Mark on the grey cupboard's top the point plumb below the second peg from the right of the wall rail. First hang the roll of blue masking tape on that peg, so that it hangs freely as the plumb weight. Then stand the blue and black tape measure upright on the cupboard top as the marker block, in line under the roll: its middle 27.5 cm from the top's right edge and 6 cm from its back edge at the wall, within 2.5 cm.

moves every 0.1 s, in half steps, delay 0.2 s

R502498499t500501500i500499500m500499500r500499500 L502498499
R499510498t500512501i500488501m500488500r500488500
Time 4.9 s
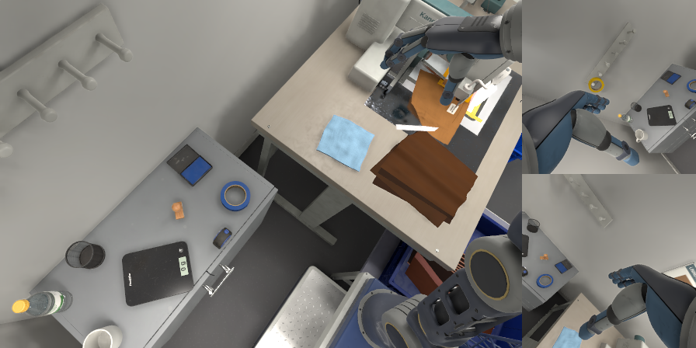C569 R566586319500600500421500562081t513490603i518589604m503590605r489590602e599599252 L485578215500600500579500438081t513510603i518411604m503411605r489410602e548596179

R492528498t500511501i500486501
R483550496500502500500t500514501i500487501m500488500r500489500
R474572496500504500500t500512500i500490500m500488500r500489500
R471590493t500506500i500498500m500498500r500494500
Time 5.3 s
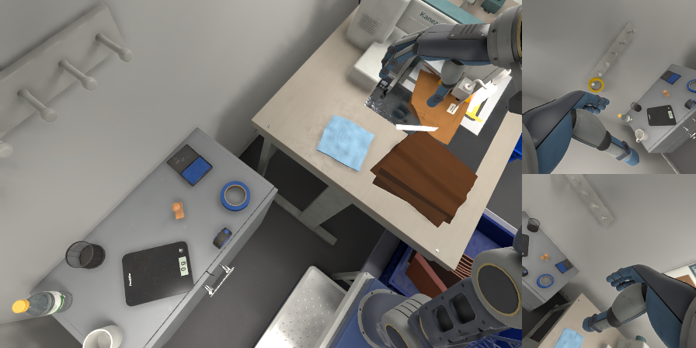C569 R564593319500600500422500562063t513501605i518576606m503578605r489578602e600597244 L485578215500600500579500438081t513510603i518411604m503411605r489410602e547596179

R468598494502504500500t501517499i500491500m500495500r500493500
R464602495t500503500i500499500m500499500
R464602495500504500500t501516498i500490499m500493499
R467602494t500495500i500501500m500497500
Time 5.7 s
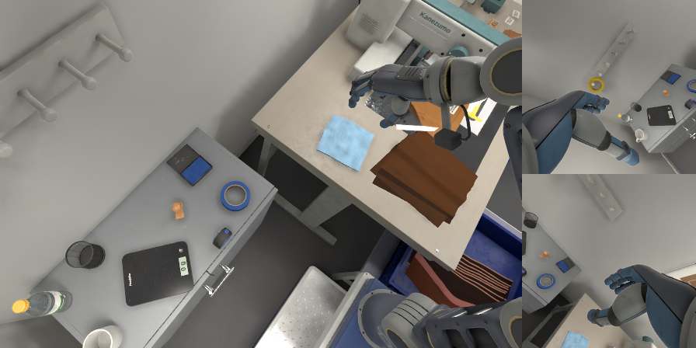C569 R556614319500600500423500564043t513515604i518568606m503572605r490570602e605594233 L485578215500600500579500438081t513510603i518411604m503411605r489410602e547596179

R467602494500504500500i500501500m500498500
R467602494500504500500
R466602496500504500500
R466602496500504500500
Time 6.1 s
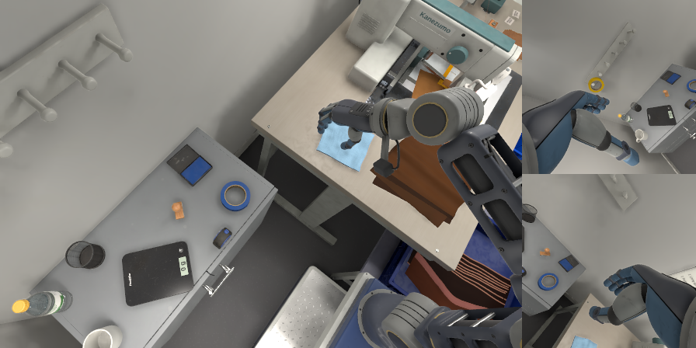C569 R548637318500600500425500566044t513511604i518568606m503569605r490569602e605594230 L485578215500600500579500438081t513510603i518411604m503411605r489410602e547596179

R464602495
R466600496502504500500
R466600496
R467600494500504502500
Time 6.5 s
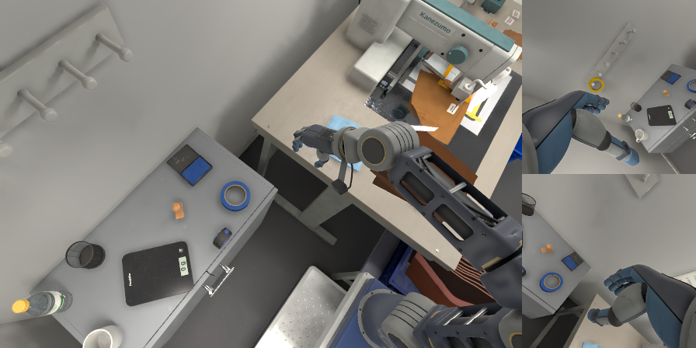C569 R540660318501600500427500569046t513510604i518568606m503569605r490569602e601595234 L485578215500600500579500438081t513510603i518411604m503411605r489410602e547596179

R466602496
R464602495500504500500
R464600495500504500500
R466600496500504500500
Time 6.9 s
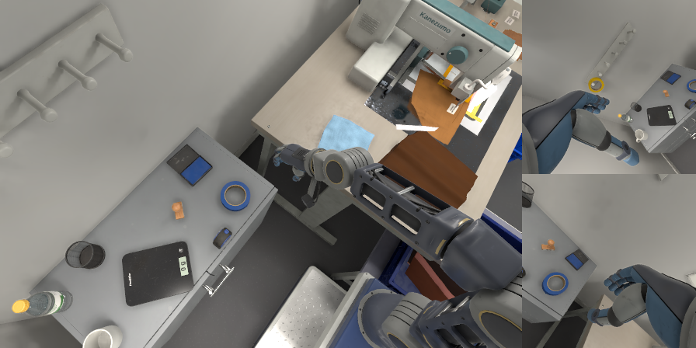C569 R531683317500600500429500571046t513510604i518568606m503569605r490569602e593597242 L485578215500600500579500438081t513510603i518411604m503411605r489410602e547596179

R466600496
R465602493502504500500
R466602496
R464600495500504500500
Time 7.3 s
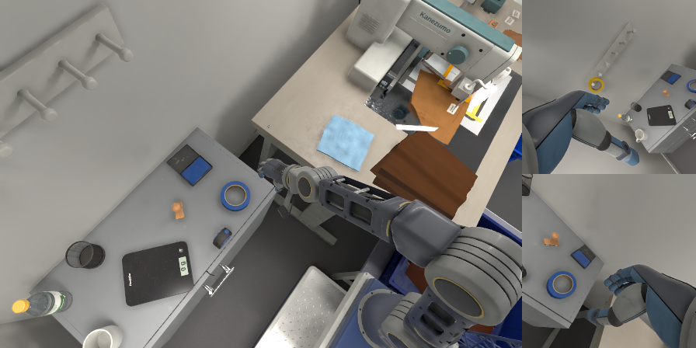C569 R523706316500600500431500573046t513510604i518568606m503569605r490569602e582604255 L485578215500600500579500438081t513510603i518411604m503411605r489410602e547596179

R466600498
R464600495500502502500
R466600496500504502500
R470598495
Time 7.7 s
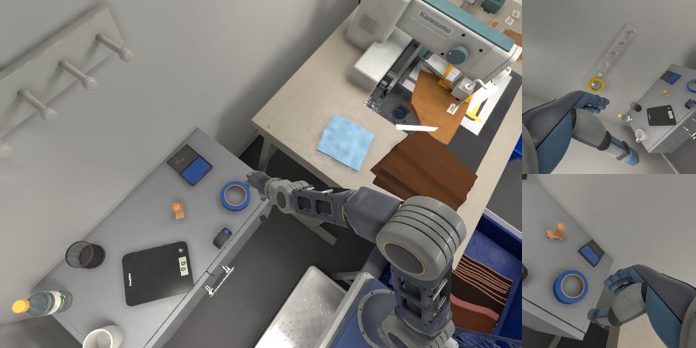C569 R515729316500600500433500574046t513510604i518568606m503569605r490569602e571616269 L485578215500600500579500438081t513510603i518411604m503411605r489410602e547596179

R474594496502502500500
R480580497
R486560497
R494540499
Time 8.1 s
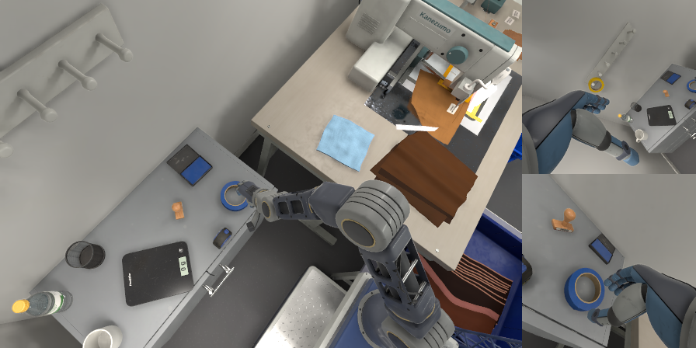C569 R509750315500600500434500575046t513510604i518568606m503569605r490569602e560631278 L485578215500600500579500438081t513510603i518411604m503411605r489410602e548596179

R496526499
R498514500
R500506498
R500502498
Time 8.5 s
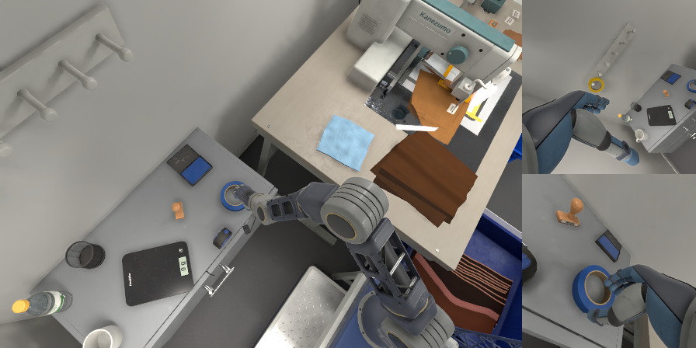C569 R508757315500600500434500575046t513510604i518568606m503569605r490569602e558637281 L485578215500600500579500438081t513510603i518411604m503411605r489410602e548596179

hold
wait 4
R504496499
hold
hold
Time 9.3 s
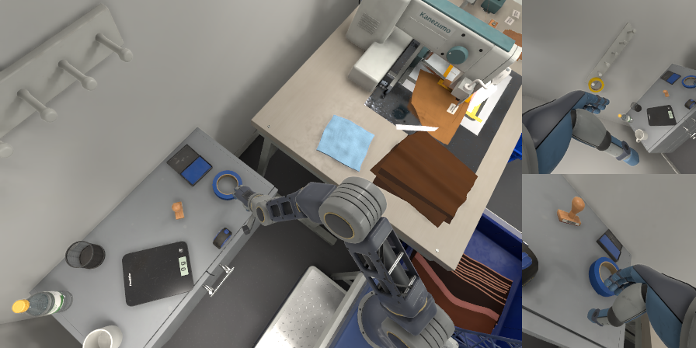C569 R508757315500600500434500575046t513510604i518568606m503569605r490569602e558637282 L485578215500600500579500438081t513510603i518411604m503411605r489410602e547596179

R500498500
R493502511
R484510523
R476516531
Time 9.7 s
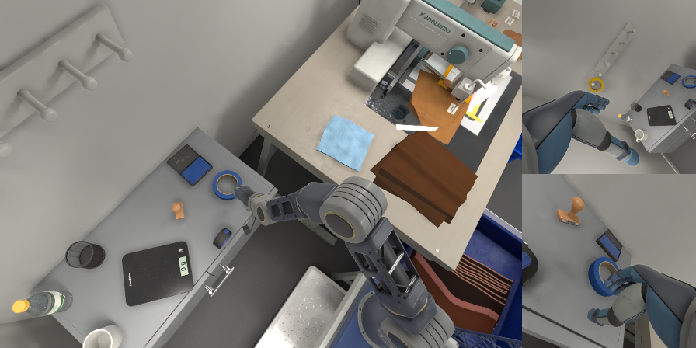C569 R507757316500600500434500575046t513510604i518568606m503569605r490569602e558638282 L485578215500600500579500438081t513510603i518411604m503411605r489410602e547596179

R472518536
R474522537
R478524532
R487526519
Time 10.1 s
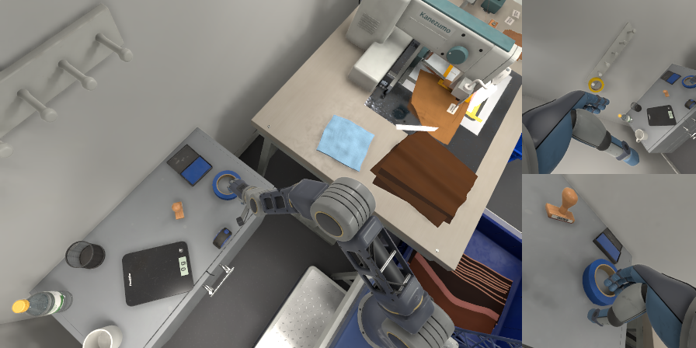C569 R502762324500600500434500575046t513510604i518568606m503569605r490569602e554645284 L485578215500600500579500438081t513510603i518411604m503411605r489410602e548596179

R494530509
R500530502
R502524500e502524515
R500512500
